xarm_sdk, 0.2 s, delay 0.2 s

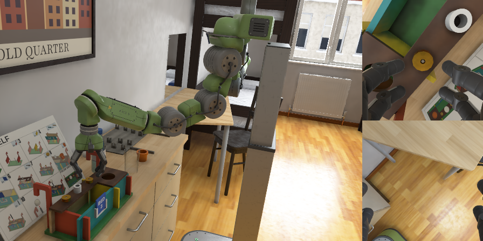R 161 -721 225, 34 -28 -90, -71 -71 -5, 126, tips 18 -74 147, 18 74 147, -18 74 147, -18 -74 147. L 458 512 130, 0 1 -100, 82 57 1, 44, tips 19 30 146, 18 -30 147, -18 -29 147, -18 29 146. Base. Camera -92 1393 686, 24 -92 -32, -96 -28 9
right.set_servo_cartesian([160.6, -721.2, 225.4, -176.8, -26.1, -46.4])
right.set_gripper_position(850)
right.move_thumb(18.4, -73.9, 146.7)
right.move_index(18.4, 73.7, 146.7)
right.move_middle(-18.4, 73.7, 146.7)
right.move_ring(-18.4, -73.7, 146.7)
left.set_servo_cartesian([458.1, 511.7, 130.3, 179.4, -0.6, 124.7])
left.set_gripper_position(295)
left.move_thumb(18.6, 30.2, 146.3)
left.move_index(18.4, -29.6, 146.7)
left.move_middle(-18.4, -29.4, 146.6)
left.move_ring(-18.4, 29.4, 146.5)
base.move(0.0, 0.0, 0.0)

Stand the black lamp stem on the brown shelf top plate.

right.set_servo_cartesian([160.6, -721.4, 225.2, -176.9, -26.1, -46.4])
right.move_thumb(18.4, -73.8, 146.7)
right.move_index(18.4, 73.6, 146.7)
right.move_middle(-18.4, 73.6, 146.7)
right.move_ring(-18.4, -73.6, 146.7)
left.set_servo_cartesian([466.5, 504.6, 145.8, 175.2, -2.0, 141.4])
left.set_gripper_position(521)
left.move_thumb(18.6, 46.8, 146.3)
left.move_index(18.4, -46.9, 146.7)
left.move_middle(-18.4, -46.7, 146.6)
left.move_ring(-18.4, 46.8, 146.5)
base.move(0.0, -0.1, 0.0)
